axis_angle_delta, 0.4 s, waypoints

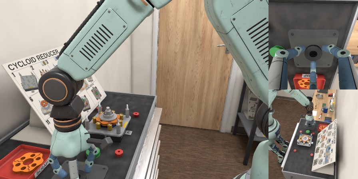R 464 74 981, 0 0 -100, 48 88 -1, 55, tips 0 -34 147, 31 18 147, -30 17 146. Base. Camera 222 431 1380, 22 -90 -37, -97 -24 0

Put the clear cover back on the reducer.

position: 0.0 0.0 -0.1; rotation: -0.91 -0.39 0.13 0.2; gripper: 3.0; thumb: 0.0 2.8 -1.1; index: -3.2 -1.9 -1.6; middle: 3.2 -1.9 -1.6
base: 0.0 0.0 0.0
